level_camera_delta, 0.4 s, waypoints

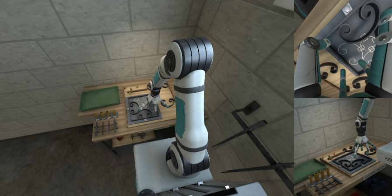R 55 763 492, -1 100 0, -14 -1 99, 97, tips 0 -56 147, 113 -37 129, 33 46 147, -34 46 147, -112 -37 129. Base. Camera 854, 0 80 60, 100 0 0

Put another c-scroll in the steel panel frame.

R535501519500428500499t500500500i500500500m501500500r500500500l500501501 B500500500
